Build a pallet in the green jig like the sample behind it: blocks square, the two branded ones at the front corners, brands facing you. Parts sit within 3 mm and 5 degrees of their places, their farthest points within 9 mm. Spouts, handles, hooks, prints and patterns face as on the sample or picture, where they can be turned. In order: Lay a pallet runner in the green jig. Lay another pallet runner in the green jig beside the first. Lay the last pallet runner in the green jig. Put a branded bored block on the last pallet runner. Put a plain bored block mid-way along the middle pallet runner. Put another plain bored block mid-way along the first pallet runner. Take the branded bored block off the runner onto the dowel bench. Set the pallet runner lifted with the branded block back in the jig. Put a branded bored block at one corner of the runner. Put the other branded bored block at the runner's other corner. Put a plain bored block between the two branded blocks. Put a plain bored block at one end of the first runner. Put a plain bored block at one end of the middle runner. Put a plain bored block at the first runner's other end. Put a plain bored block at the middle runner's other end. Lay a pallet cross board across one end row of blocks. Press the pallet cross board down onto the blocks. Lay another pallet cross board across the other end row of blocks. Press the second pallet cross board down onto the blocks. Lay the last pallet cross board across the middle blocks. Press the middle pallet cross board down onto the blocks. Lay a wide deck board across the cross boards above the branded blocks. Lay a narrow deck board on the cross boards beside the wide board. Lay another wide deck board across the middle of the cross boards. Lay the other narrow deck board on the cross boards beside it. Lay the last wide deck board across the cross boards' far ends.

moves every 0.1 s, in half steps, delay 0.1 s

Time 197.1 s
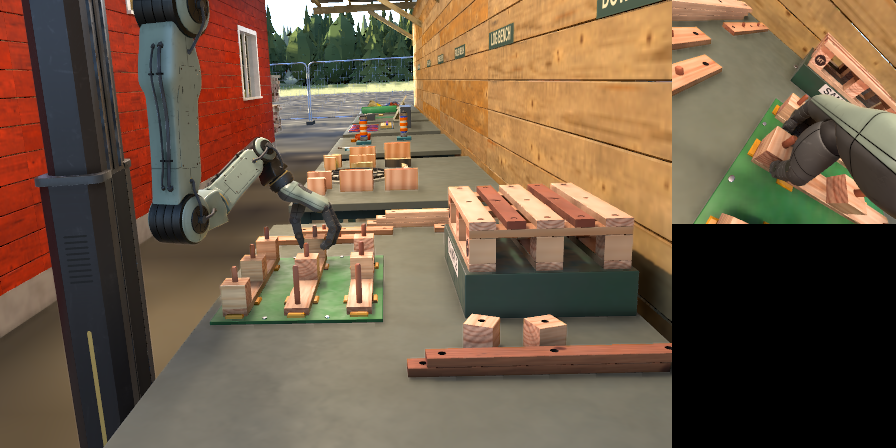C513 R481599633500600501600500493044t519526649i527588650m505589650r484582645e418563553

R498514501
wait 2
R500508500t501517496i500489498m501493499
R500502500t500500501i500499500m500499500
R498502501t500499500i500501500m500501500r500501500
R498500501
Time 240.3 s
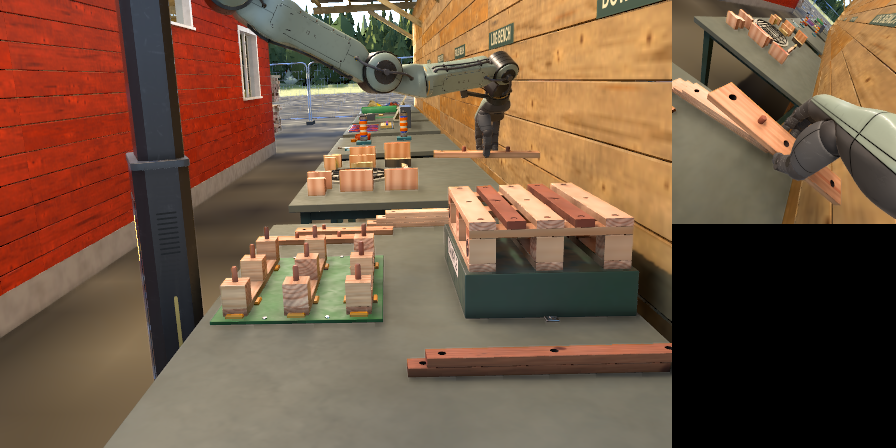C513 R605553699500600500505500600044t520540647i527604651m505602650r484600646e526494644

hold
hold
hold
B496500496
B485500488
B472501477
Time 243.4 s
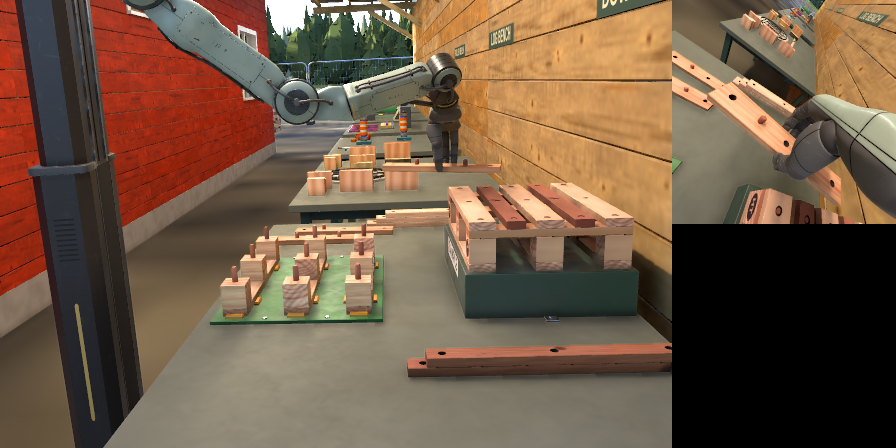C513 R558556648502600501516499599044t520540647i527604651m505602650r484600646e471515610

R404526504503476501500
R405526488503480501500
R406528477502484504500
R408528471502488504500
R409526469501492502500
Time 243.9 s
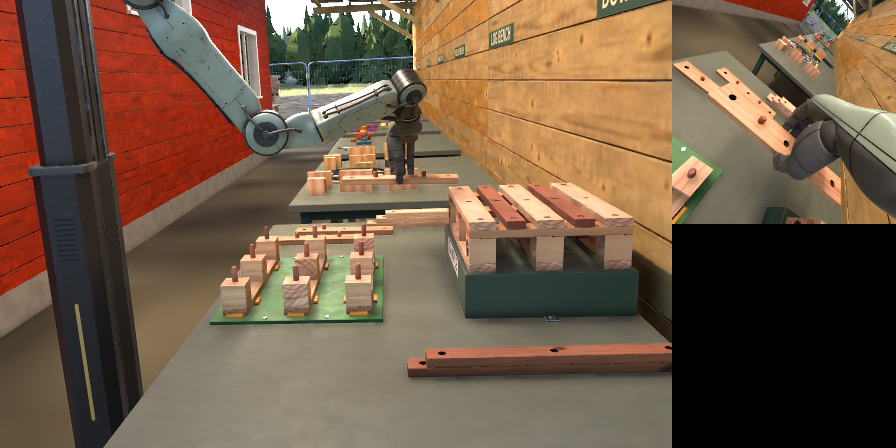C513 R532563647502600503497497600044t520540647i527604651m505602650r484600646e452530608

R409526469
R407526470499496503500
R407528470
R410528470
R409528469
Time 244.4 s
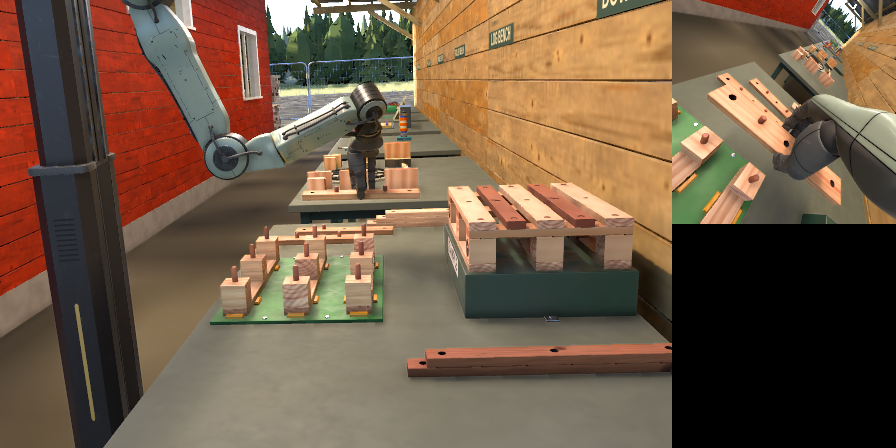C513 R506570638502600503494497600044t520540647i527604651m505602650r484600646e428541605

R410526470
R421526474
R435524481
R453522485
R468518489
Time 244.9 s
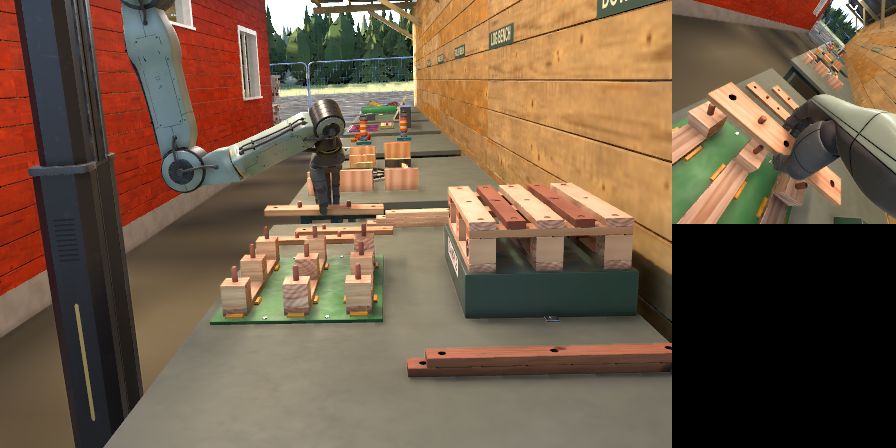C513 R485577632501600504494496600044t520540647i527604651m505602650r484600646e408545604

R481514494
R489508496
R495504498
hold
R500500500
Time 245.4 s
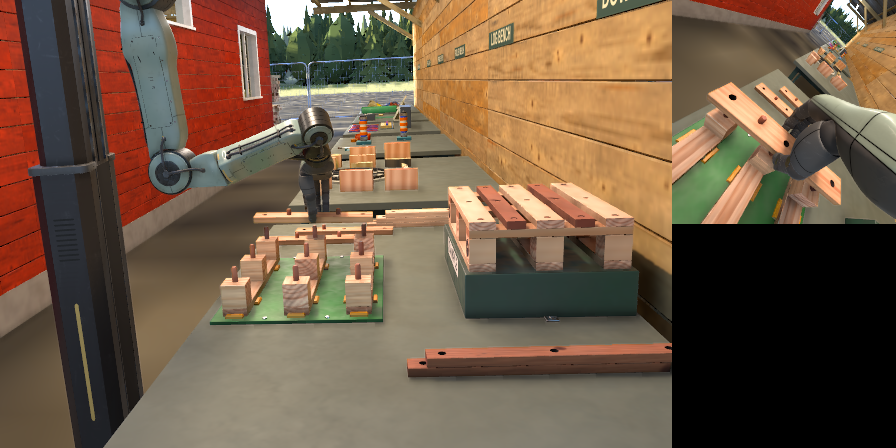C513 R481580630501600503494497600044t520540647i527604651m505602650r484600646e404545604

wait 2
R500500500
R500502500499502498500
R499504503498504496500
R499504503496504497500
R499504503496502497500
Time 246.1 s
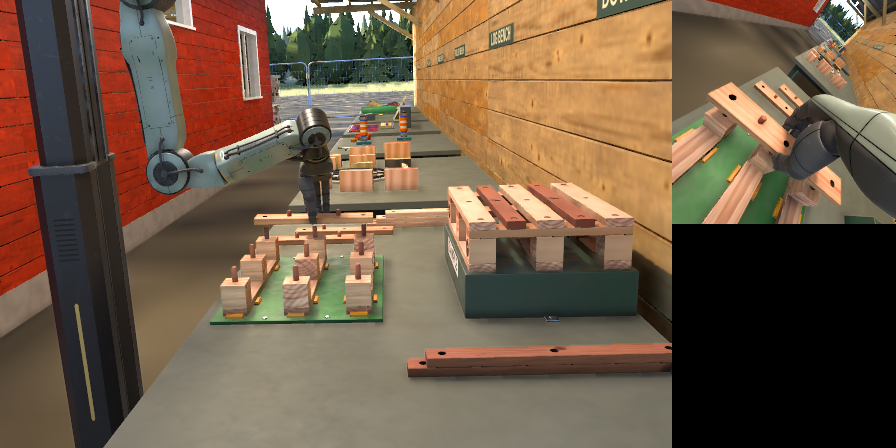C513 R481581630502600502496498600044t520540647i527604651m505602650r484600646e403545604

R499504503499502498500
R498506501499502498500
R500508500
R500510500
R500512500
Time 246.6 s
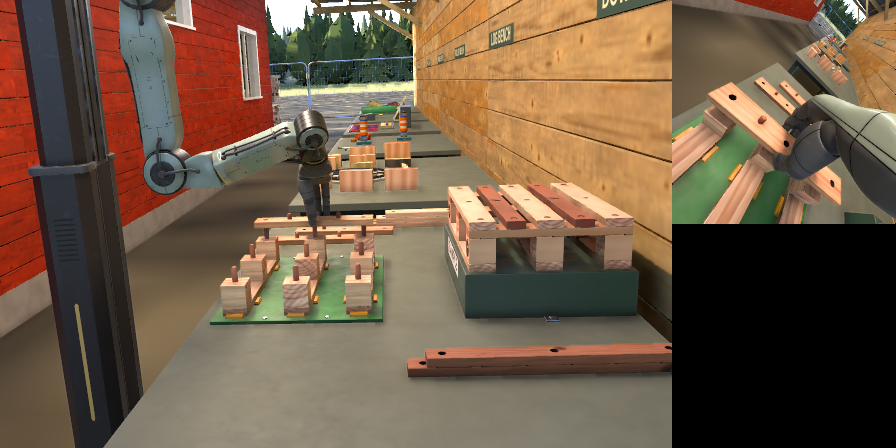C513 R481583631504600500497500600044t520540647i527604651m505602650r484600646e401545605

R500514500
R500514500
R500510500
R500504500
hold
